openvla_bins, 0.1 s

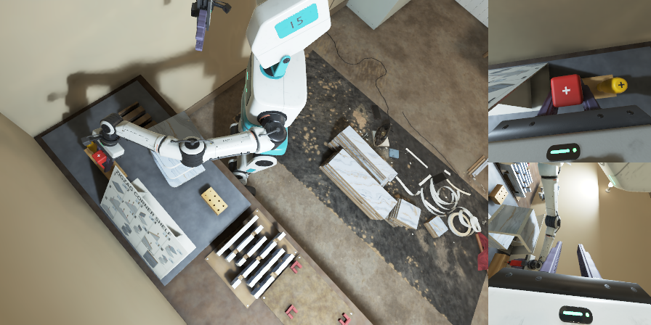R -156 -421 962, -7 94 -35, 18 -33 -93, 40. L -582 9 1142, -47 56 68, -68 -72 12, 42. Base. Camera 1317, 18 -33 -93

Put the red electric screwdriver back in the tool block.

128 128 128 128 128 128 79 128 128 128 128 128 128 139 128 128 128
